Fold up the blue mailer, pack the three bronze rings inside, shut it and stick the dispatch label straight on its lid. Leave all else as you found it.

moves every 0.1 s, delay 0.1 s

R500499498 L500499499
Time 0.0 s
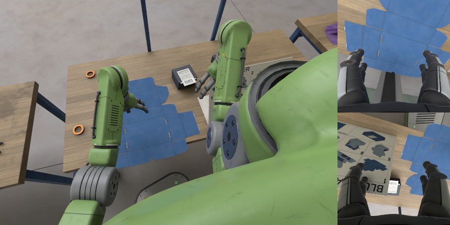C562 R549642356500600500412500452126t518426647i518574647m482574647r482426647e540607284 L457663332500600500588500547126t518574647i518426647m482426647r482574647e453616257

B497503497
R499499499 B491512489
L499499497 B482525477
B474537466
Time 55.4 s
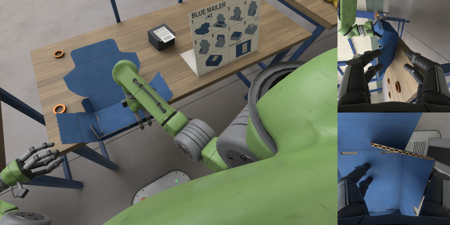C562 R469664333506599488546487412103t519441647i518560647m482560647r482439646e520613287 L392648291572537559474593473053t519534647i518465647m482466646r482533646e418605233

Rr500520503 L507452558484516522500
L514459560483515526500
L520468560481513530500
L529483556481511532500
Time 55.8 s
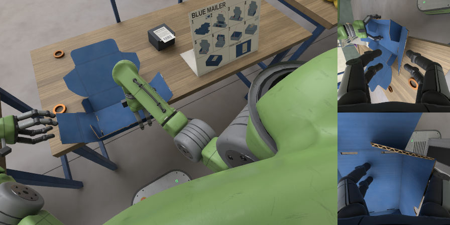C562 R469664333506599488546487412103t519441647i518560647m482560647r482439646e520613287 L396632313562573530438568462053t519534647i518466647m482466646r482533646e418594248

Rt500498500 L542504548482510532500
Rr500520503e496499505 L545525537485507529500e534515527
L535540525489503525500
Re496498505 L520544516494499520500e524529506
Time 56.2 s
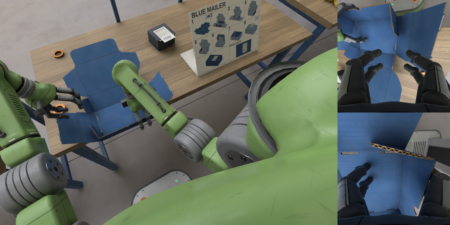C562 R469664332505599488547487413103t519441647i518560646m482560647r482439647e520612286 L410637328532595507414532459053t519534647i518466647m482466646r482534646e427595258

L505538509499497515500
Rt500497500 L498527505502497510500
Rr500521502 L497513502
L499504500501499501500
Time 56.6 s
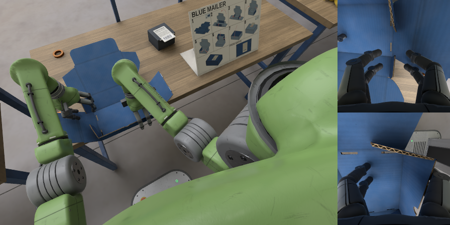C562 R469663332506599488547487413103t519441647i518560647m482560647r482439647e520611287 L412650332513599506411514456053t519534647i518466647m482466646r482534646e434606259

hold
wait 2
Rt500496499r500517502
L501499499
Rr500516502
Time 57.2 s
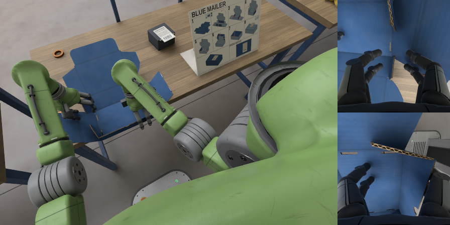C562 R469663332506599488547486413105t519439646i518560646m482560647r482443646e520611287 L411650331513599507412514455053t519534647i518466647m482466646r482534646e434606259

Rr500515503
Rt500499500r500514503
hold
Rt500500501i500500501r500513503 Lm500508500r500493500
Lm500506502r500493502
Rt500501501r500512503 Lm500513498r500487498
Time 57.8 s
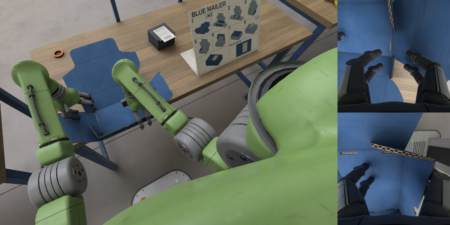C562 R469663332505599487547486413107t519438646i518561647m482560647r482443647e520611287 L411650331513599507412514455053t519534647i518466647m482469646r482531647e434606259

Ri500499500 Lm500514497r500486497
Rt500502500r500511503 Lm500514496r500485496
Rr500510503 Lm500512497r500488497
Rt500503500i500499500 Lm500511498r500489497
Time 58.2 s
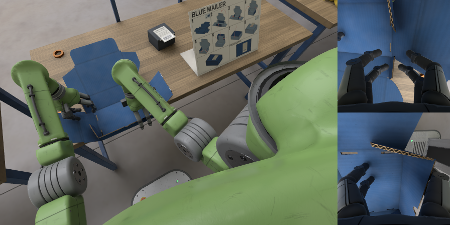C562 R469663332506599487547486413106t519438647i518560647m482560647r482443647e520611287 L411650331513599507412514455053t519534647i518466647m482484644r482515644e434606259

Rr500509503 Lm500510498r500489497
Lm500510497r500490497
Rr500508503 Lm500510497r500490497
Rr500508502 Lm500511496r500490496
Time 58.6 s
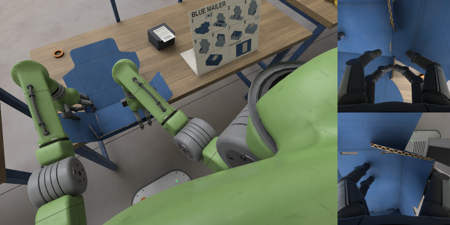C562 R469663332505599487547486413104t519441647i518560647m482560647r482442647e520611287 L411650331513599507412514455053t519534647i518466647m482492643r482507643e434606259

Rr500507502 Lr500490496
Rt500499500
Rr500506502 Lm500510496
L502501499499500500500
Ri500499499r500505502 L504502497498501499500
L506504493498501499500
Rr500505502 L508506489497501499500
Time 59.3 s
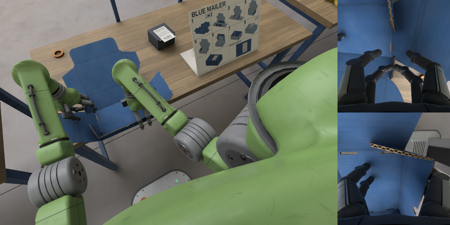C562 R469663332505599487547486413104t519440647i518560647m482560647r482442647e520611287 L412650331513599506411514456053t519534647i518466647m482492643r482507643e434606259

Rr500504502 L509508487497501498500
L509510487496500498500
L508512488496500498500
Ri500501501r500504502 L508514489496500498500
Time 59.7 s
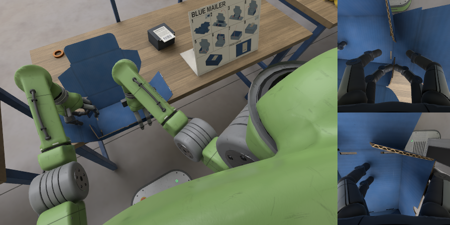C562 R469663332505599487547486413104t519440647i518559646m482560647r482441647e520611287 L415653325515599502411514456053t519534647i518466647m482493643r482507643e436607255

L507514491496500498500
Rr500503502 L506514493496500498500
L505512495
L503510497498500499500
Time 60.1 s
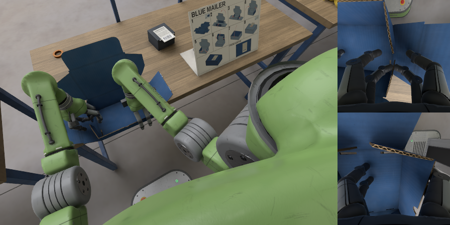C562 R469663332505599487547486413106t519439647i518561647m482560647r482441647e520611287 L418658321517598497412514455053t519534647i518466647m482492643r482507643e437608254

Rr500503502
Rt500501500
Ri500499500 L500502501
Rr500502502
Lt500494500i500507500m500508497
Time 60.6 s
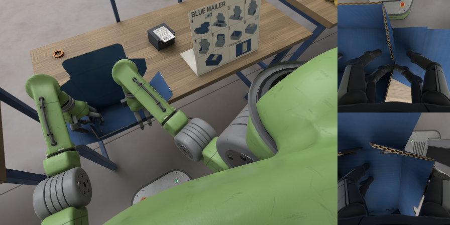C562 R469663332505599487547486413105t519439646i518561647m482560647r482441647e520611287 L419659321518598496412514455053t519534647i518466647m482492643r482507643e437608253

Ri500499500 Lt500486501i500506502m500513493r500487493
Li500515497
Rt500502501 Li500515497
Rr500501502 Li500515496
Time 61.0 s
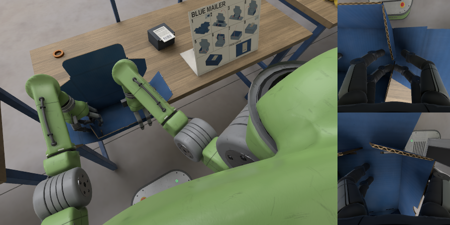C562 R469663332505599487547486413105t519439646i518560647m482560647r482441647e520611287 L419659320518598496412514455026t519521647i518479645m482492643r482506642e437609253

Li500514495
Li500514494
Li500513494
Rr500500501
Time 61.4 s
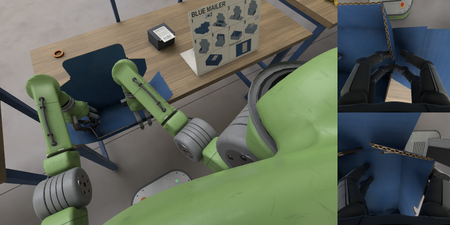C562 R469663332505599487547486413104t519440647i518560647m482560647r482441647e520611287 L419659320518598496412514455009t519520647i518495639m482492643r482506642e437609253

Rt499502500
hold
hold
R505505495t500503500m500499500r500501501
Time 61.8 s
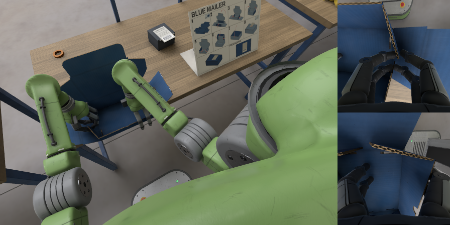C562 R469663332506599487547486413104t518440647i518560647m482560647r482441647e520611287 L419659320518598496412514455005t519520647i518499637m482492643r482506642e437609253

R506495493495500497500t500507500m500493500r500506500
R505480493498503505500t501512500m500488500r500512500
R504464495501505516500m500488500r500511500
R509450498502504527500t500507500m500488500r500511500
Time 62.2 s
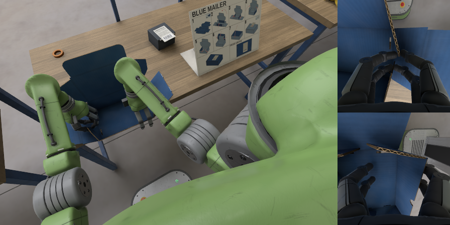C562 R471658329500599486546487412095t518449647i518560647m482552647r482447647e522609284 L419659320518598496412514455005t519520647i518499637m482492643r482506642e438608252

R514446503503503529500m500500501r500512500
R518456515507507511500t500503500m500503500r500512500
R521472528510514491500t500505500r500512500
R527477544507520487500t500506500r500512500
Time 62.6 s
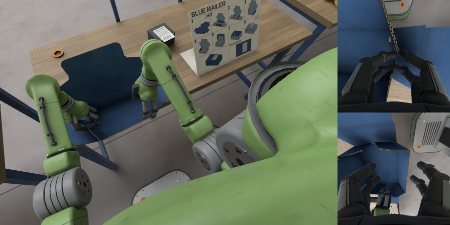C562 R477638336478598498536506407088t518455647i518560647m482549647r482462647e530607279 L418659320518598496412514455005t519520647i518499637m482492643r482506642e437608253

R536476555501524494500t500507500r500512500
R545479558495527503500t500506500r500505500
R550486554490529510500t500509500r500506500
R546498543483531513500t500511500
